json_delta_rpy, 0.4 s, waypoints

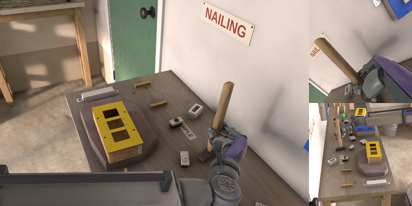R 905 -44 119, 15 97 -20, 99 -16 0, 23, tips 15 27 122, 22 64 123, 4 65 122, -12 60 119, -28 61 108. Base. Camera 502 -407 601, 37 69 -62, 89 -45 3

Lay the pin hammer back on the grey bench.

{"arm": {"position": {"x": 0.4, "y": -2.9, "z": 4.6}, "rotation": {"roll": -1.0, "pitch": 0.0, "yaw": 0.0}, "grip": 0.08, "thumb": {"thumb_x": 3.0, "thumb_y": 30.7, "thumb_z": -13.2}, "index": {"index_x": -1.6, "index_y": -22.5, "index_z": -7.0}, "middle": {"middle_x": 0.4, "middle_y": -8.4, "middle_z": -3.2}, "ring": {"ring_x": 0.0, "ring_y": -2.4, "ring_z": -0.9}, "little": {"little_x": 0.1, "little_y": -0.4, "little_z": 0.0}}, "base": {"forward": 0.1, "left": 0.0, "turn_left": 0.0}}
